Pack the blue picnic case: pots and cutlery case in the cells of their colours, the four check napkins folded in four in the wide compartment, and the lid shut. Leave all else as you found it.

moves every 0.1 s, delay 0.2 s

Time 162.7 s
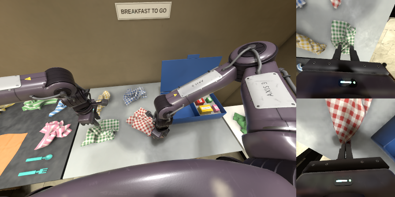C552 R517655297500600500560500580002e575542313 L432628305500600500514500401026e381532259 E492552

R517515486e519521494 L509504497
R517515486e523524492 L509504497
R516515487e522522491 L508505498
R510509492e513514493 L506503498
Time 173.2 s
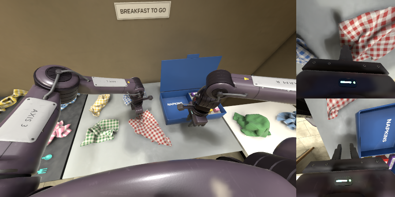C553 R556631306500600500494500600026e620542278 L483663339500600500523500403000e434552299 E492552

hold
L500499499500507500533
L500499500500514500500
L500498501500516500500
L500498501500516500500
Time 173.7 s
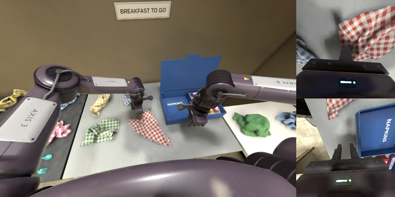C553 R556631306500600499494501600026e620542278 L483663339500600500518500402000e435552299 E492552

L500498501500516500500
L501498501501516500500e503501501
L501498501501516500500
L500499500500516500500
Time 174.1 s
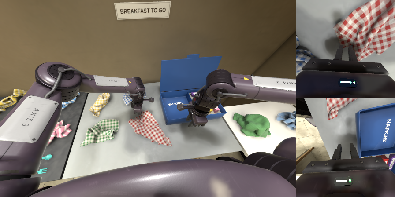C553 R556631306500600499494501600026e620542278 L483663340500600499493499400025e436550299 E492552

L501498501500516500500
L501499501500516500500e504503501
L500499501500516499500
L500499500500516499500
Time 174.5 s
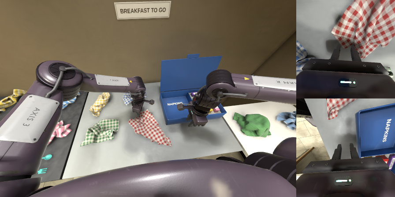C553 R556631306500600500494500600026e620542278 L484662340500600500469500405033e438549299 E492552

L500498500500516500500
L501498500500516500500e503503501
L501498501501516500500e500507500
L500499501501516500500
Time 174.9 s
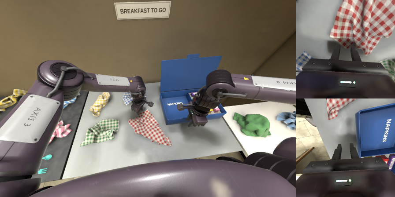C553 R556631306500600499494501600026e620542278 L485662341500600500446500416033e439549299 E492552

L500499500500515500500
L501499500500515500500e505501501
L500502500500515500500e503507501
L500505499500515500500
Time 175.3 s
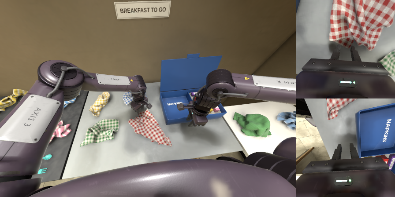C553 R556630306500600499494501600026e620542277 L485661342500600500427500432033e439549299 E492552

L499507499500514500500e504508501
L499507499500512500500e502512500
L499509499500507500500
L499510499
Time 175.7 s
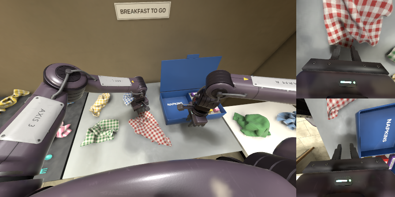C553 R556631306500600499494501600026e620542278 L486663342500600500413500450033e440551300 E492552

L499506498
L499501498501500500500
L499499499
hold
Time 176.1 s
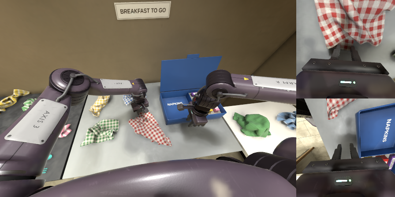C553 R556631306500600499494501600026e620542278 L485668342500600499410500456033e440555299 E492552

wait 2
L500500499
L499502499
L499503498
L499502499
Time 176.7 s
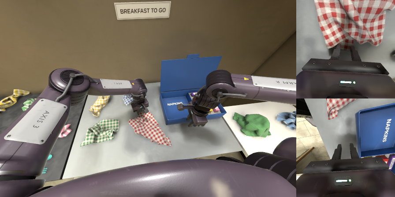C553 R556631306500600499494501600026e620542278 L486668342500600500410500456033e440555299 E492552

L499503499
hold
hold
hold
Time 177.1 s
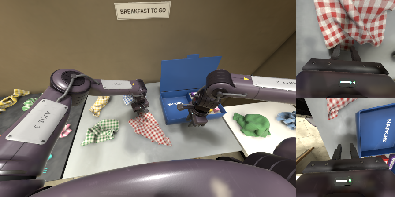C552 R556631307500600500494500600026e620542278 L485668343500600500410500456033e441556300 E492552

L499503498500500500497
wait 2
L499502499
L499502498500500500497
hold
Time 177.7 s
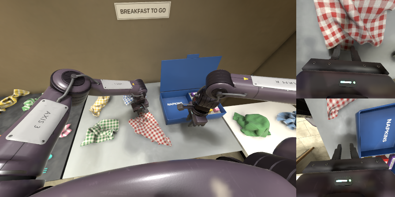C552 R556631307500600499494500600026e620542278 L486668343500600500410500456031e441556300 E492552

L499503498500500500497
hold
L499502498500500500497
hold
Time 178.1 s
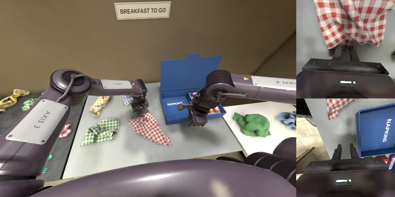C552 R556631307500600500494500600026e620542278 L486668343500600500410500456025e441556300 E492552

L499503498500500500497
hold
L498502498500500500497
hold
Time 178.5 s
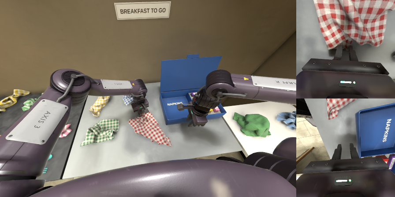C552 R556631307500600500494500600026e620542278 L486668343500600500410500456020e441556300 E492552

L498503498500500500497
hold
L498503498499500500497
hold
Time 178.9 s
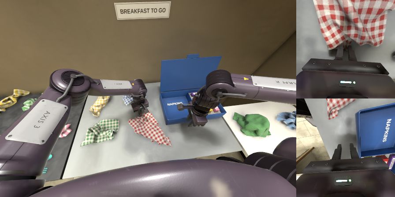C552 R556631307500600500494500600026e620542278 L486668343500600501410500456015e440556300 E492552

L499503498500500500497
hold
L498503498500500500497
hold
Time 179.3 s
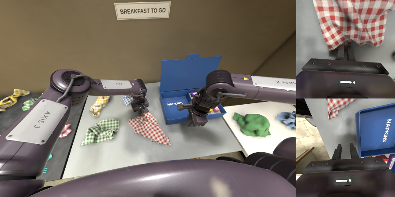C552 R556631307500600500494500600026e620542278 L486668343500600500410500456010e440556300 E492552

L498503497500500501497
hold
hold
hold
